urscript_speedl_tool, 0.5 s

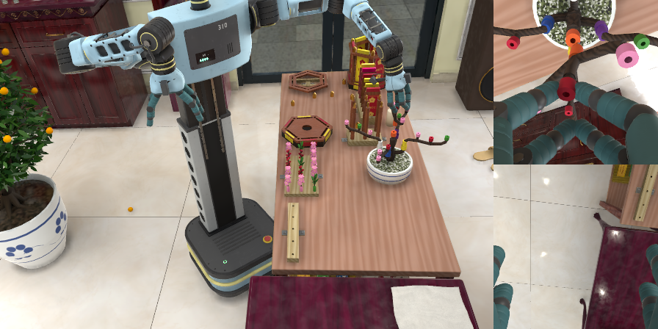R -247 628 970, 0 100 0, 100 0 4, 112, tips 19 -66 131, 19 66 131, -19 66 131, -19 -66 131. L 461 892 1317, 26 95 -16, 52 0 86, 7, tips 18 4 129, 19 -18 130, -19 -5 130, -19 5 130. Base. Camera 1197, -6 64 77, 100 9 0

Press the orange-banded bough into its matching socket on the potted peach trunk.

speedl(in_tool([0.000, 0.000, 0.000, 0.00, 0.00, 0.00]), a=5) # right
rq_move(0) # right
set_thumb([0.000, 0.000, 0.000]) # right
set_index([0.000, 0.000, 0.000]) # right
set_middle([0.000, 0.000, 0.000]) # right
set_ring([0.000, 0.000, 0.000]) # right
speedl(in_tool([0.005, 0.005, 0.008, 0.05, -0.03, -0.28]), a=5) # left
rq_move(255) # left
set_thumb([0.000, 0.000, 0.000]) # left
set_index([0.000, 0.000, 0.000]) # left
set_middle([0.000, 0.000, 0.000]) # left
set_ring([0.000, 0.000, 0.000]) # left
set_base([0.000, 0.000, 0.000])
